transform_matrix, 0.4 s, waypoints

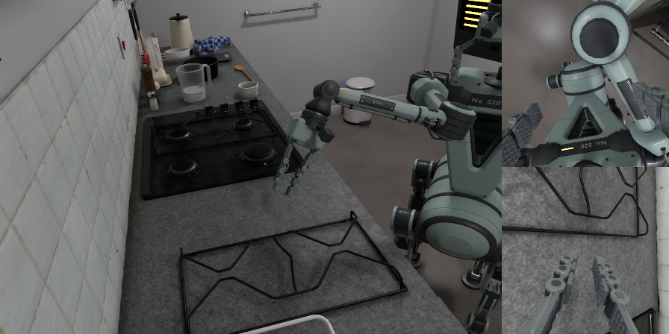R 736 -396 101, 62 -15 -77, 43 -76 49, 22. L 329 -51 261, 0 0 -100, 0 -100 0, 116. Camera 1359 -59 614, -69 -48 -54, -53 85 -7
right matrix: 0.656 0.434 0.618 0.736 0.637 -0.757 -0.146 -0.396 0.404 0.489 -0.773 0.101; gripper: 0.022
left matrix: 1.000 -0.001 0.000 0.329 -0.001 -1.000 0.000 -0.051 0.000 0.000 -1.000 0.261; gripper: 0.116

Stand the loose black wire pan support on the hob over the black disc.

right matrix: 0.335 0.511 0.792 0.826 0.855 -0.518 -0.027 -0.315 0.396 0.686 -0.610 0.097
left matrix: 1.000 0.000 -0.001 0.329 0.000 -1.000 -0.001 -0.051 -0.001 0.001 -1.000 0.261
